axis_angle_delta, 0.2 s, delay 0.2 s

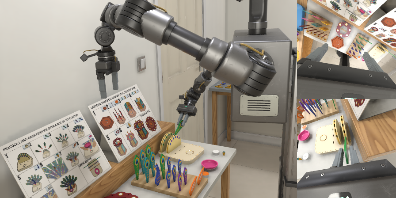R 437 -536 859, 27 71 -65, 94 -35 0, 20. L 584 113 1245, 0 0 -100, 0 -100 0, 110. Base. Camera 101 1225 1571, 27 -92 -29, -96 -27 -6

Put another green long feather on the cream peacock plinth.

right position: 0.0 -0.2 0.0
left position: 0.0 0.0 0.0
base: 0.0 0.0 0.0
